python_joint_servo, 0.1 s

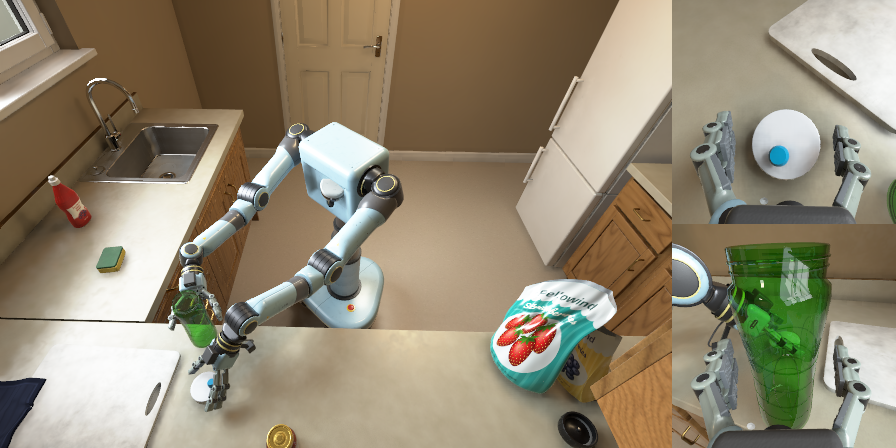R joints 80 -19 20 -111 47 103, 771 175 103, 44 89 -14, 90 -44 1, 102. L joints 74 5 42 4 -64 -8, 848 306 20, 72 3 -70, -3 -100 -8, 103. Torso joints 318. Camera 824 788 973, -49 -51 -71, -73 69 1
right.servo_j([1.391, -0.334, 0.354, -1.934, 0.824, 1.803])
right.gripper.move(0.102)
left.servo_j([1.286, 0.096, 0.738, 0.062, -1.116, -0.144])
left.gripper.move(0.103)
torso.move(0.318)

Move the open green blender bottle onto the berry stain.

right.servo_j([1.390, -0.334, 0.355, -1.935, 0.824, 1.804])
right.gripper.move(0.104)
left.gripper.move(0.104)
